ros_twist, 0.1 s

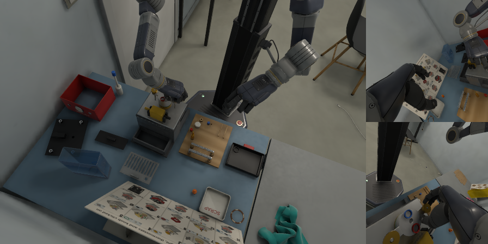R 475 12 223, 0 0 -100, -72 70 0, 29, tips 15 25 124, 24 69 126, 6 70 125, -10 40 65, -21 39 59. L 458 270 413, 25 -9 -97, -91 33 -26, 64, tips 15 -7 125, 24 -86 126, 7 -86 126, -10 -41 66, -21 -39 59. Base. Camera 898 404 1068, -38 -30 -88, -67 74 4

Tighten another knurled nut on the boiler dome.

right_twist: {linear: {x: 0.004, y: 0.008, z: 0.006}, angular: {x: -0.01, y: 0.01, z: 0.71}}
right_gripper: {position: 0.029}
right_thumb: {thumb_x: 0.000, thumb_y: 0.000, thumb_z: 0.000}
right_index: {index_x: 0.000, index_y: 0.000, index_z: 0.000}
right_middle: {middle_x: 0.000, middle_y: 0.000, middle_z: 0.000}
right_ring: {ring_x: 0.000, ring_y: 0.000, ring_z: 0.000}
right_little: {little_x: 0.000, little_y: 0.000, little_z: 0.000}
left_twist: {linear: {x: 0.000, y: 0.007, z: -0.001}, angular: {x: 0.00, y: 0.00, z: 0.00}}
left_gripper: {position: 0.064}
left_thumb: {thumb_x: 0.000, thumb_y: 0.000, thumb_z: 0.000}
left_index: {index_x: 0.000, index_y: 0.000, index_z: 0.000}
left_middle: {middle_x: 0.000, middle_y: 0.000, middle_z: 0.000}
left_ring: {ring_x: 0.000, ring_y: 0.000, ring_z: 0.000}
left_little: {little_x: 0.000, little_y: 0.000, little_z: 0.000}
cmd_vel: {linear: {x: 0.000, y: 0.000}, angular: {z: 0.00}}
